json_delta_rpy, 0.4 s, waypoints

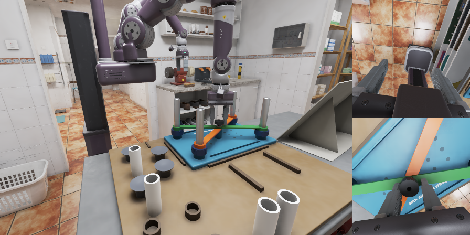R 315 -382 954, 0 0 -100, -88 48 0, 41. L 440 180 1136, 0 0 -100, 0 -100 0, 94. Base. Camera -109 -884 1192, 40 86 -32, 90 -43 -2

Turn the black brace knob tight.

{"right": {"position": {"x": -3.1, "y": -21.2, "z": 0.1}, "rotation": {"roll": 0.2, "pitch": 0.2, "yaw": -0.1}, "grip": 0.42}, "left": {"position": {"x": -1.5, "y": -0.5, "z": 0.5}, "rotation": {"roll": 0.0, "pitch": -0.1, "yaw": 0.0}}}
